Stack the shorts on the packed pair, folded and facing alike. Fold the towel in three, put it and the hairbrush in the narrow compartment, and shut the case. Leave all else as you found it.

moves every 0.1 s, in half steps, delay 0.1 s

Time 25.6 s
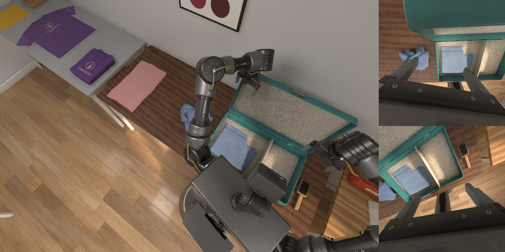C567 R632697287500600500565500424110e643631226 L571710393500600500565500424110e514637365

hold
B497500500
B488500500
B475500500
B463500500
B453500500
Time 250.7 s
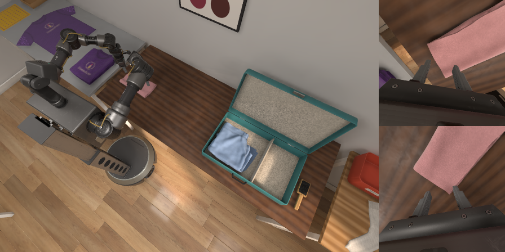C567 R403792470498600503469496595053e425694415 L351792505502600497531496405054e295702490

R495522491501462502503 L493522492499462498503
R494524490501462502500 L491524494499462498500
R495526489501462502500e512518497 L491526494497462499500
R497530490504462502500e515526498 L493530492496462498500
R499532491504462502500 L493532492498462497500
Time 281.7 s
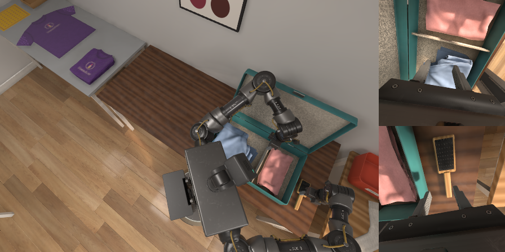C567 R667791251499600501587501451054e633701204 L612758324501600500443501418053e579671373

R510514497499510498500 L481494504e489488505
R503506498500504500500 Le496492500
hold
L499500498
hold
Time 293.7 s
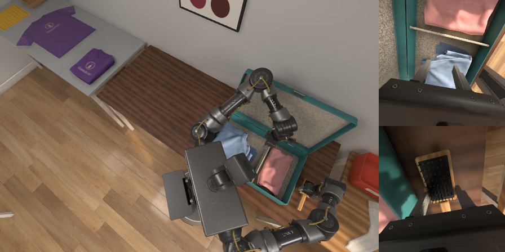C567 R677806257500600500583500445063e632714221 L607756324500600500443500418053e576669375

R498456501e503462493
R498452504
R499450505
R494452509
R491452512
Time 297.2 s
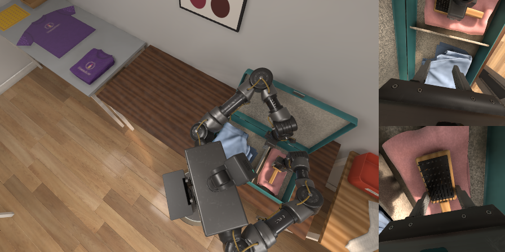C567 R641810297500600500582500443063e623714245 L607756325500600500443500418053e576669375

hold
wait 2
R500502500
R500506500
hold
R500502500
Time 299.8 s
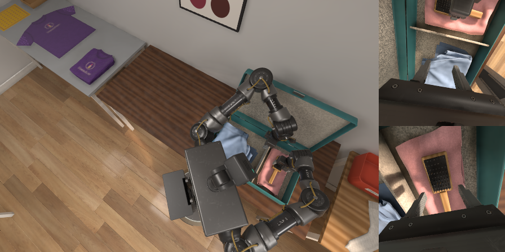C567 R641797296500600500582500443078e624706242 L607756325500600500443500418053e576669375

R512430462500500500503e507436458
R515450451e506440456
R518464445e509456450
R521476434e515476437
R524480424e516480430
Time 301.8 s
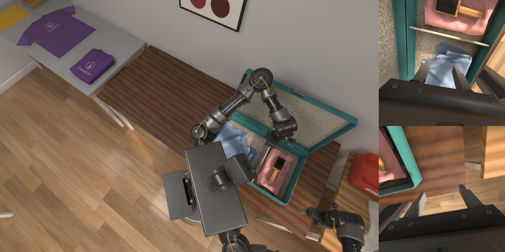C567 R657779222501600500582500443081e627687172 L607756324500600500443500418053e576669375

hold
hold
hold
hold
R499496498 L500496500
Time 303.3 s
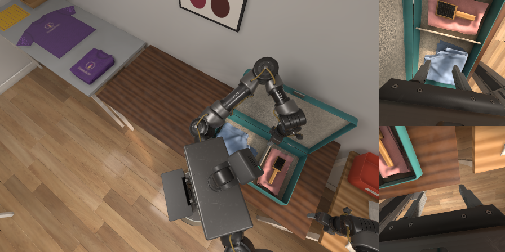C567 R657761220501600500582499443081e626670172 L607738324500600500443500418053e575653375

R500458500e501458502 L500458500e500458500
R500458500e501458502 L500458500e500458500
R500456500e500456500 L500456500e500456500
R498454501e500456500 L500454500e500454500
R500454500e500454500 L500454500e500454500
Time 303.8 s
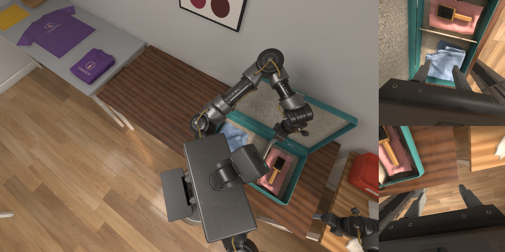C567 R657749220501600500582499443081e626657172 L607726324500600500443500418053e575640375

R499456498e500456500 L498456501e500456500
R499458498e500456500 L498458501e500458500
R500460500e501458502 L500460500e500458500
R500458500e501458502 L500458500e502458499
R500456500e500458500 L500456500e500456500
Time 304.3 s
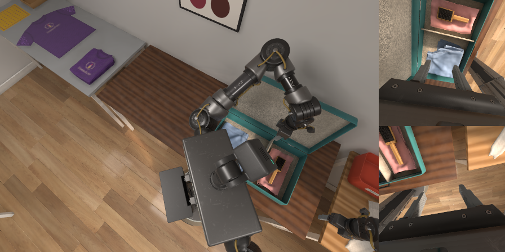C567 R657738220501600500582499443081e626646172 L607715325500600500443500418053e575629375

R498456501e500458500 L500456500e500456500
R498460501e501460502 L499460498e502458499
R500468500e504464502 L499468498e504464500
R500478500e503474501 L500478500e504474500
R500492500e501488502
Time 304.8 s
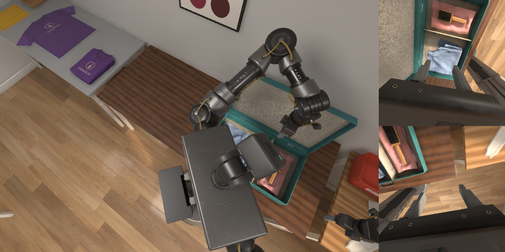C567 R657729220501600500582499443081e626638172 L607707324500600500443500418053e576620375

hold
hold
hold
hold
L500492504500508500503
L505482511500516500505e487480501
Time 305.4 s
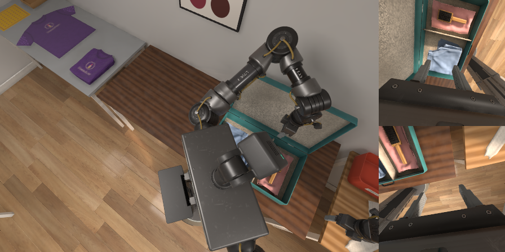C567 R657729220501600500582499443081e626636172 L607706324500600500443500418053e576619375

L510472520500524500500e479472504
L511466526500530500503
L513464529500536500500
L516464535500538500503
L517464536500540500500e473464498
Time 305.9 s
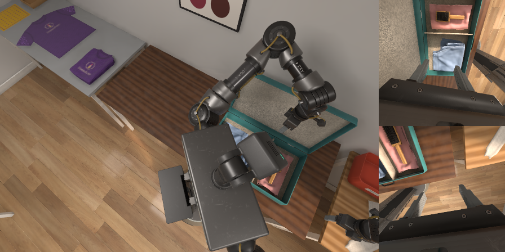C567 R656729220501600500582499443081e626636172 L610699330500600500424500435064e570613377

L517466536500540500504e471458492
L520468537502540499500
L520472537502540499503
L521478539500540500500
L520482541500540500503
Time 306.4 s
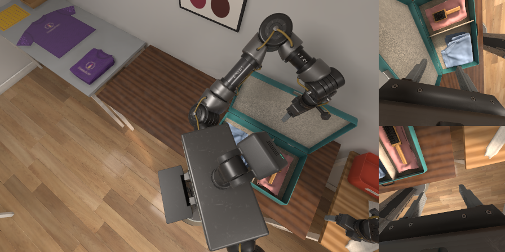C567 R656729220501600500582499443081e626636172 L614692339500600500408500462071e566607376

L521484543502540499500
L521484543502540499503
L523486542503540501500
L524486544503540501503
L527488544502540499500e499488487
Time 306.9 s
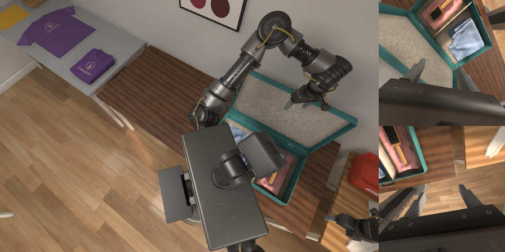C567 R656729220501600500582499443081e626636172 L621687350500600500400500499080e564605375

L526490547502540499503
L527490549502540499500
L528492551502540499500
L530498550502540499500e514510496
L531504551502536499500e519518500
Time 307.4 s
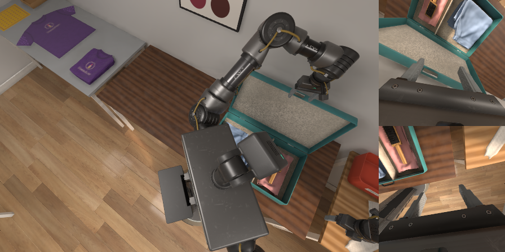C567 R657729220501600500582499443081e626636172 L627685361500600501405500530083e565603373

L531512551502530499500e521526504
L530518550503526498500e522524501
L525520541503520498500e519522500
L519514528502514499500e515518502
L509508515502508499500e511514503
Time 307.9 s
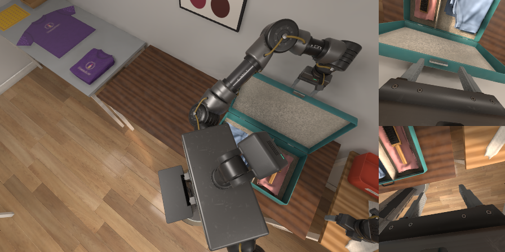C567 R657729220501600500582499443081e626636172 L635688374502600502416500555083e570610373

hold
hold
hold
hold
L500504500
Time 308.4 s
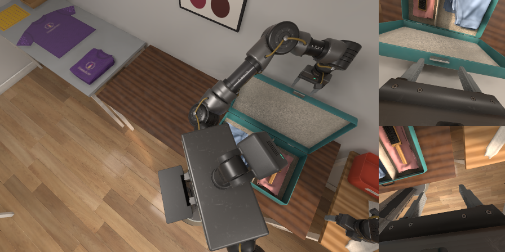C567 R657729220501600500582499443081e626636172 L636689375502600503418500557083e571611373

L502510499
L503518501
L503522501498500501496
L502524499
L502524499498500501494
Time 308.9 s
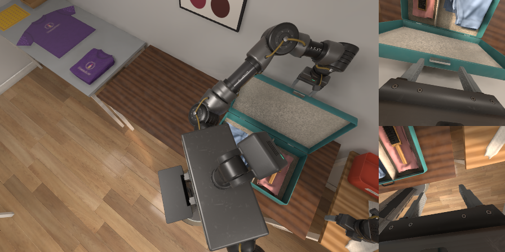C567 R657729220501600500582499443081e626636172 L636693375502600502418500557081e572612374

L500524500
L500524500
L500526500
L500524500500500500497
L500520500
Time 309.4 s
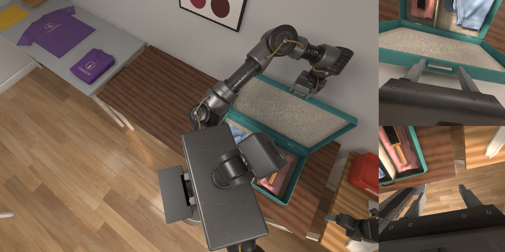C567 R657729220501600500582499443081e626636172 L636699375501600502418500557074e573616376

L500514500
hold
hold
L500502500500500500495
L502502499500500500490
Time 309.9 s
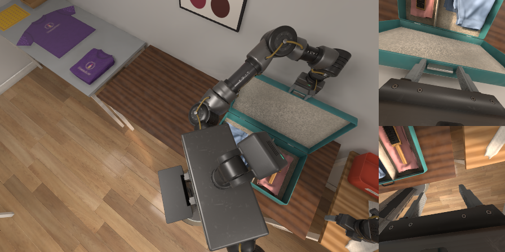C567 R657729220501600500582499443081e626636172 L636701375501600502418500557069e574618377

hold
L502502499
hold
hold
L502502499500500500478
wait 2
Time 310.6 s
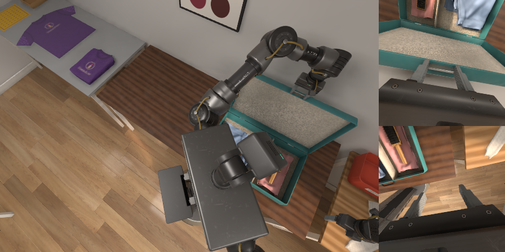C567 R656729220501600500582499443081e626636172 L637701375501600502418500557060e574618376

hold
L498502501500500500490
L498502501500500500490
L498502501500500500490
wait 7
L495500496
L491498489
L485496479
L480494470
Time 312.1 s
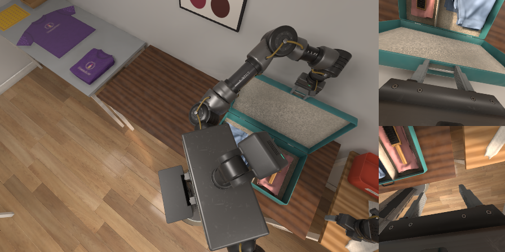C567 R657729221501600500582499443081e626636172 L637701374502600503418500557060e573617377

L473492463
L472492461
L472494461
L473494463
L473496463
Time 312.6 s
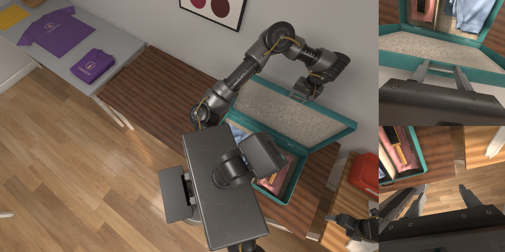C567 R657729220501600500582500443081e626636172 L631700367502600503417500556060e570615378

L473496463497502502500
L472498461495502503500
L472498461
L472500461
L471500464
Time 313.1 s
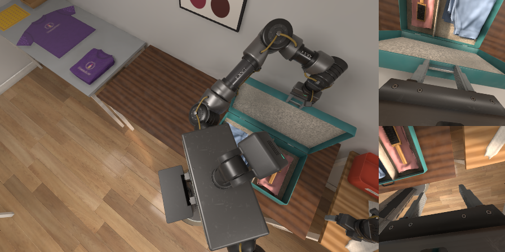C567 R657729220501600500582499443081e626636172 L626699358501600502417500556060e568613379

L471502464
L471502464
L472504465
L474504469
L478504476497502502500
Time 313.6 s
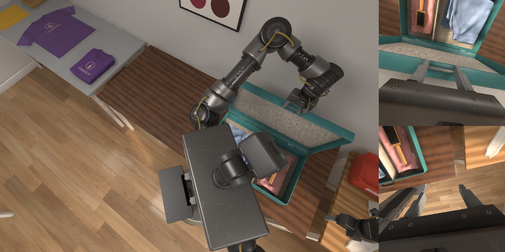C567 R657729220501600500582500443081e626636172 L621700351502600502417500556060e568613380

L481502481
L488502488
hold
L492500495
hold
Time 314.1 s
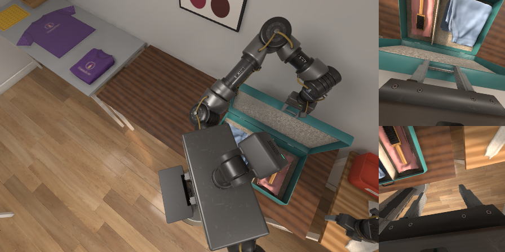C567 R657729220501600500582499443081e626636172 L619700348501600502417500556060e568613379

hold
L489502490
L483504480
L477506470497500502500
L474510462
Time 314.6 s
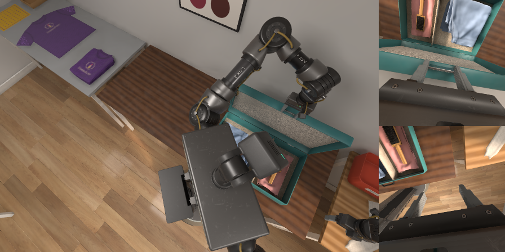C567 R657729220501600500582499443081e626636172 L617701345501600502417500556060e568613379

L471512457
L469514453
L468516451
L466518452
L469518453
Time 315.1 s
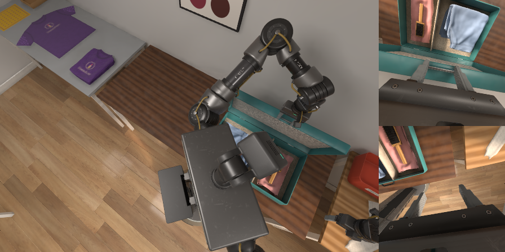C567 R657729220501600500582499443081e626636172 L611703336501600502417500556060e570613378

L470520455
L469522456e516504483
L470524455e517504482
L470524455
L471526457
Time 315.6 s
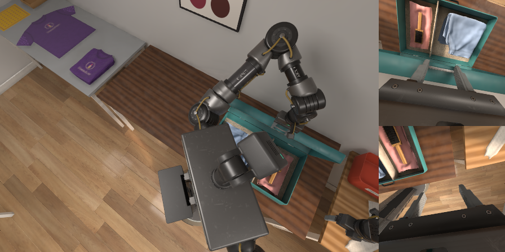C567 R657729220501600500582499443081e626636172 L604708326501600502417500556060e574614373

L472528458
L472528458
L473530460
L473532460
L474532462
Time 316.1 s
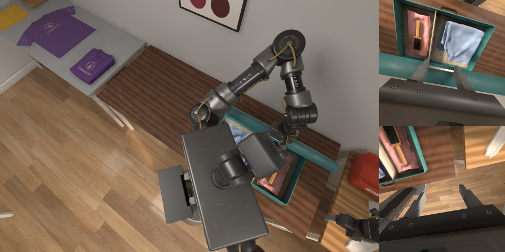C567 R656729220501600500582499443081e626636172 L597714316501600502417500556060e580617367

L474534462
L475536463
L475536463
L477538465e527522463
L477538465
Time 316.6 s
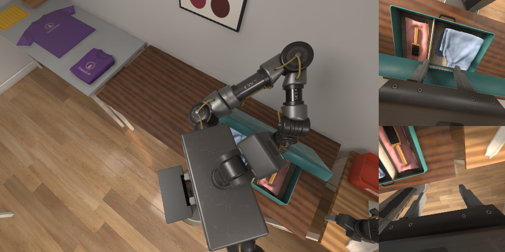C567 R656729220501600500582499443081e626636172 L591723306501600502417500556060e588623356

L479538469
L479540469
L480540470
L480542470
L481542472
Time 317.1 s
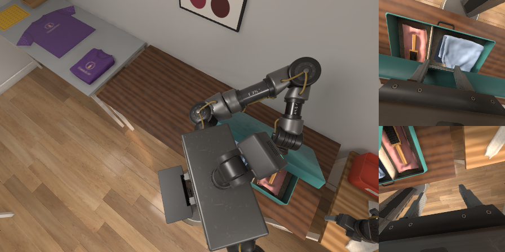C567 R656729220501600500582499443081e626636172 L586731299501600501417500556060e593628348

L482542474
L484542474
L487540478
L490532483
L493524488
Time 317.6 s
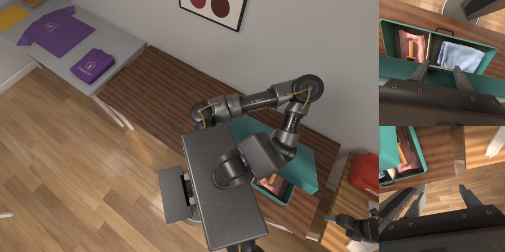C567 R656729220501600500582499443081e626636172 L581742292501600501417500556060e598638338

L496514493
hold
hold
L498508497
L495516491
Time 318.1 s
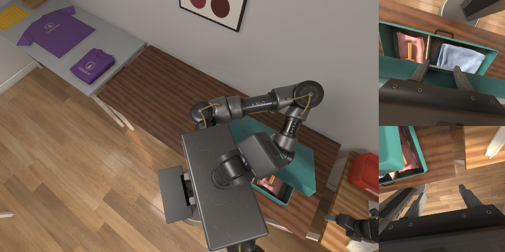C567 R656729220501600500582499443081e626636172 L580745290501600501417500556060e600641336

L493526488
L491532485e507528481
L490538483e507534473
L489542481
L490542483
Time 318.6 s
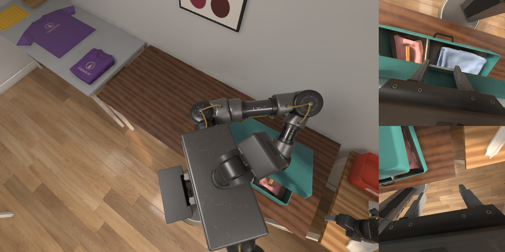C567 R656729220501600500582499443081e626636172 L578752287501600502417500556060e601647330

L490544483
L491544485500502500500
L492544486
L492544486e504558491
L493546488e502566503
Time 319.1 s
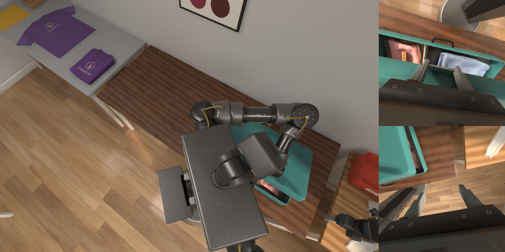C567 R656729220501600500582499443081e626636172 L575763283501600502417500556060e603658323

L493546488e497566499
L494546490e496566505
L495546491499500498500e494572509
L495546491e491566505
L496546493
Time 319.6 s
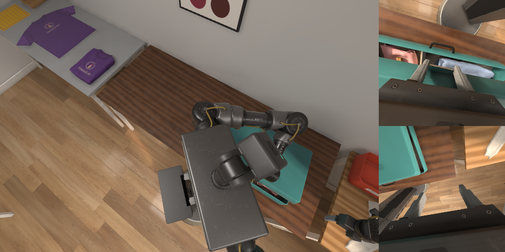C567 R656729220501600500582499443081e626636172 L573776280501600503417500556060e601678322

L496546493
L497544495500502500500
L498540497e490544506
L499534498e488548514
L499526498e490540518
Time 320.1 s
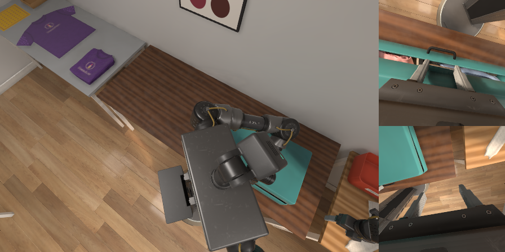C567 R656729220501600500582499443081e626636172 L572786278502600503417500556060e599689322

L500522500
L500520500
L500518500
L501516502
L501514502
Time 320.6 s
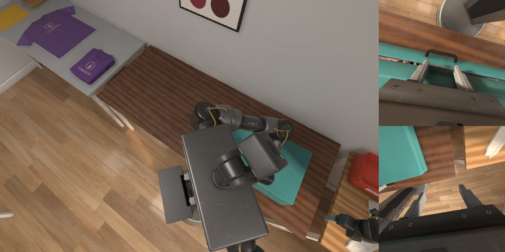C567 R656729220501600500582499443081e626636172 L572791278501600503417499556060e597694323

L501512502
L501510502
L501508502
L501506502
hold
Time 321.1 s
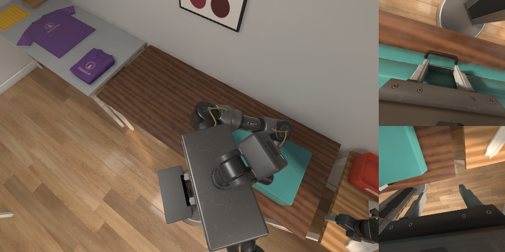C567 R656729220501600500582499443081e626636172 L572793278501600503417499556060e597696323

L501502502
hold
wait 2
L500502500
L500504500
L500504500
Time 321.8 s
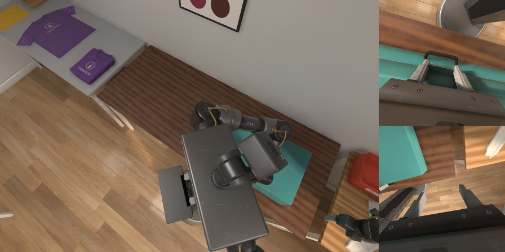C567 R656729220501600500582499443081e626636172 L572794278501600503417499556060e596696323

hold
hold
L500504500
L500506500
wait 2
L500504500497500499518
L500502500497500499525
hold
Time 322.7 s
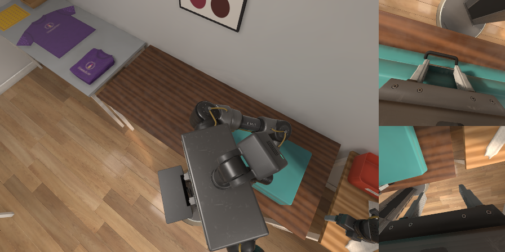C567 R657729220501600500582499443081e626636172 L572794278501600503417500556065e596697324

hold
hold
L499498498500500500505
L498498497
L497494495500500500504
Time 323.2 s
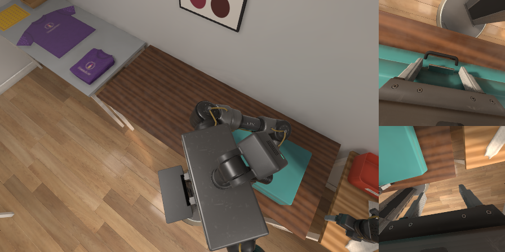C567 R656729220501600500582499443081e626636172 L572794278502600502417500556090e596697324

L498482497
L499466498500500500507
L500450500
L498438501500500500509
L501428502
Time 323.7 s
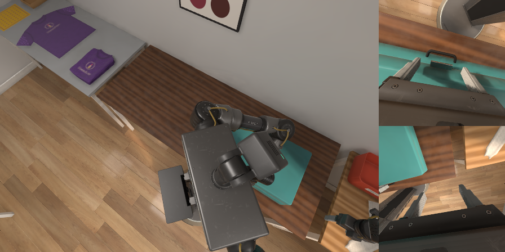C567 R657729220501600500582499443081e626636172 L571786277502600502417500556107e598693323

L499424503e516434492
L500424504e516424492
L502426511e516410495
L504428519499502503500e511410510
L504428526e508416525
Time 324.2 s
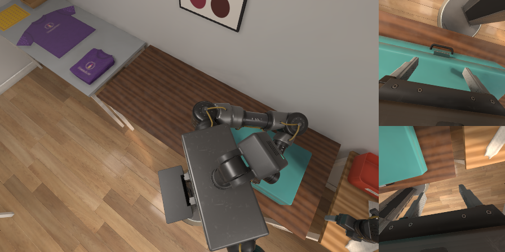C567 R657729220501600500582499443081e626636172 L572766279502600502417500556110e602670322

L505430535
L507432542498500501500
L508434549
L508436556
L509440558
